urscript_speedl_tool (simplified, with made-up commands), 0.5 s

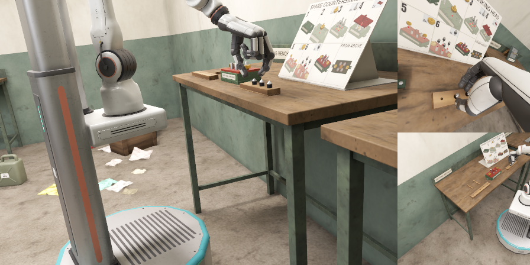R 166 131 1118, 4 100 -1, 94 -5 -33, 33, tips 21 39 177, 33 93 178, 8 93 178, -14 57 93, -30 55 84. Base. Camera 1058, -3 28 96, 99 11 0

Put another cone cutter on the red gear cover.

speedl(in_tool([0.000, -0.002, 0.021, 0.00, 0.00, 0.00]), a=5)
rq_move(194)
set_thumb([0.000, 0.000, 0.000])
set_index([0.000, 0.000, 0.000])
set_middle([0.000, 0.000, 0.000])
set_ring([0.000, 0.000, 0.000])
set_little([0.000, 0.000, 0.000])
set_base([0.000, 0.000, 0.000])
